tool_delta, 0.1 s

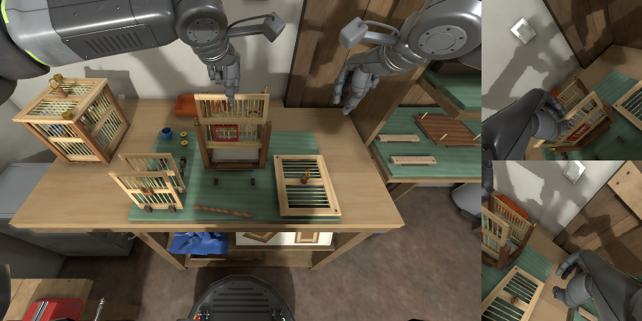R 230 273 378, 0 100 0, 0 0 100, 20, tips 15 29 124, 24 64 125, 6 64 125, -10 40 66, -21 39 60. L -24 279 416, 2 100 -3, -15 -2 -99, 1, tips 17 -41 123, 21 -58 124, 3 -56 122, -10 -40 66, -21 -39 59. Base. Head 0 50. Camera 1396, 0 79 62, 100 0 0

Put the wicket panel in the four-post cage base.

R500500500500500500499t500500500i500500500m500500500r500500500l500500500 L499500550500500500499t501485494i499507497m501505497r500500500l500500500
